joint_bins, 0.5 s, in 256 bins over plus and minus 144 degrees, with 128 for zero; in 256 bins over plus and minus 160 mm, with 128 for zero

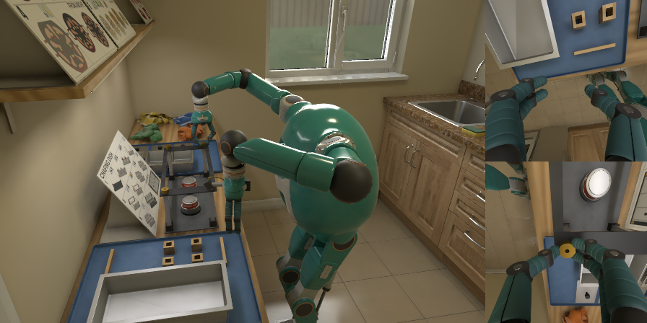R joints 97 85 -74 112 -74 90 -135, 418 -297 185, 0 1 -100, 100 6 0, 16, tips 0 -17 145, 12 16 146, -12 16 146. L joints 86 97 -60 121 -72 93 -58, 360 342 199, 0 1 -100, -25 -97 -1, 57, tips 0 38 145, 12 -37 147, -12 -37 147. Torso joints 475. Base. Camera 456 1148 775, -13 -89 -43, -99 15 -1

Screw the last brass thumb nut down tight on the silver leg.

131 128 124 128 129 127 181 0 128 130 126 128 125 127 128 124 126 128 128 128 128 128 128 128 116 128 128 128 128 128 128 128 128 128 128 128 128 128
